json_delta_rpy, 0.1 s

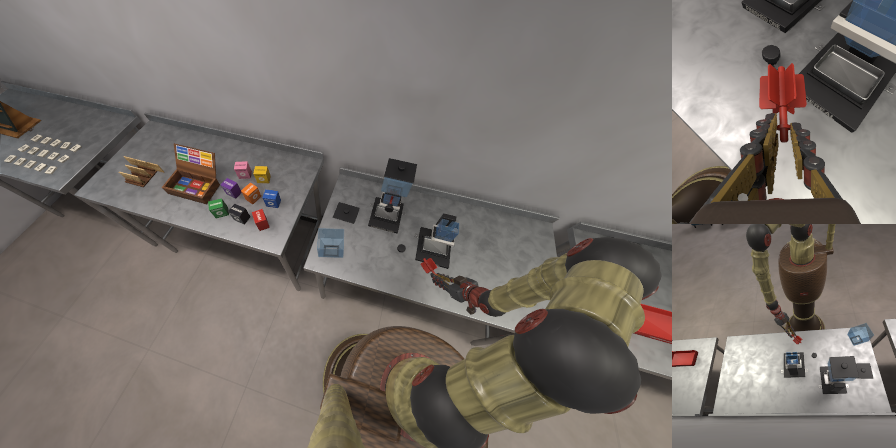R 477 -116 882, 45 40 -80, 67 -74 1, 15. Base. Camera 42 206 1928, 47 15 -87, 29 -96 0

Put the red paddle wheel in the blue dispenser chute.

{"arm": {"position": {"x": 9.6, "y": 0.3, "z": 26.1}, "rotation": {"roll": 0.1, "pitch": 0.1, "yaw": -5.6}, "grip": 0.07}}
